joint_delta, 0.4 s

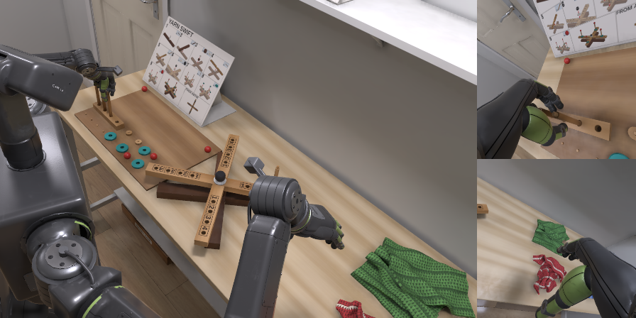R joints 85 66 -50 113 -104 97 -140, 458 -314 367, 0 0 -100, 100 0 0, 96, tips 15 -12 123, 21 106 124, 4 106 125, -13 107 122, -28 104 102. L joints 100 112 -110 102 53 -58 58, 293 664 124, -1 0 -100, -57 -82 0, 25, tips 15 -27 124, 24 -67 126, 6 -67 125, -10 -40 66, -22 -39 59. Torso joints 436. Base. Camera 74 -659 1023, 39 63 -67, 89 -45 9

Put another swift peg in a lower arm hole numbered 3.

L499499496500498504504492t500496500i500505500m500505500r500500500l500500500 B500500500
